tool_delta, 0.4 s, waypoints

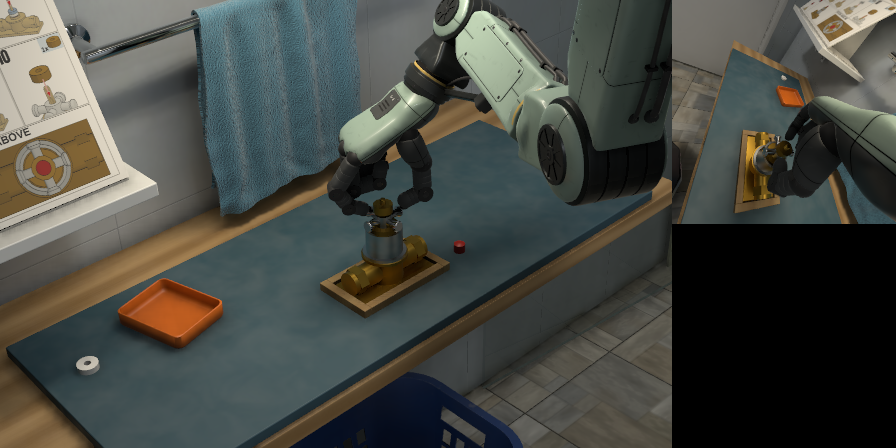R 22 692 1134, 1 100 -1, -98 0 -22, 22, tips 22 27 129, 23 83 131, 8 53 83, -13 49 75. Camera 814, -3 53 85, 100 6 0

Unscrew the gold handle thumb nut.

R500498500500500569497t500503500i500500499m500499506r500500505
